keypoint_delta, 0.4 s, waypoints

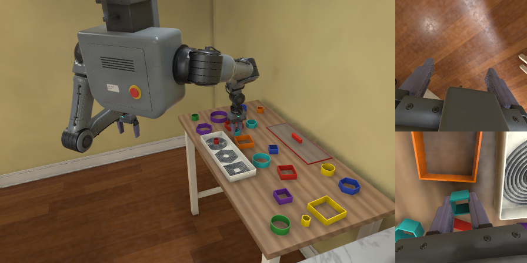R 178 852 1434, 1 100 1, -93 1 -38, 29. L -399 781 1345, 0 100 0, 89 0 -47, 94. Base. Camera 1753, -2 51 86, 100 5 0

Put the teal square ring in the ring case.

R496445457495500497504500501 L501500500 B500500500
